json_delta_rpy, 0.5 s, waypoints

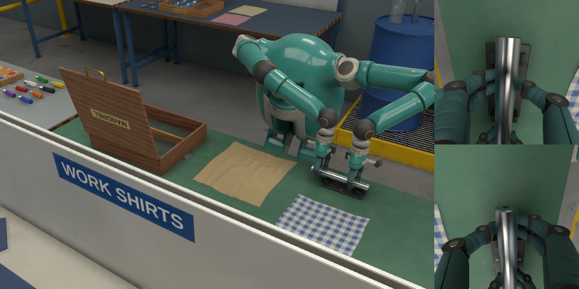R 361 262 27, 0 0 -100, -100 -1 0, 21, tips 0 -19 144, 12 19 146, -12 19 146. L 363 389 24, -1 0 -100, 100 0 -1, 20, tips 0 18 145, 12 -19 146, -12 -19 146. Base. Camera 1605 608 983, -70 -45 -56, -54 84 -2

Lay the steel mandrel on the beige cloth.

{"right": {"position": {"x": -0.2, "y": 0.3, "z": 44.0}, "rotation": {"roll": 0.1, "pitch": 0.0, "yaw": 0.1}, "grip": 0.05, "thumb": {"thumb_x": 0.0, "thumb_y": 25.9, "thumb_z": -12.5}, "index": {"index_x": 0.0, "index_y": -19.8, "index_z": -7.8}, "middle": {"middle_x": 0.0, "middle_y": -19.9, "middle_z": -7.9}}, "left": {"position": {"x": -0.3, "y": 0.3, "z": 45.8}, "rotation": {"roll": 0.6, "pitch": -0.1, "yaw": 0.0}, "grip": 0.04, "thumb": {"thumb_x": 0.0, "thumb_y": -22.4, "thumb_z": -10.8}, "index": {"index_x": 0.0, "index_y": 17.2, "index_z": -6.3}, "middle": {"middle_x": 0.0, "middle_y": 17.8, "middle_z": -6.9}}, "base": {"forward": 0.1, "left": -0.2, "turn_left": 0.0}}
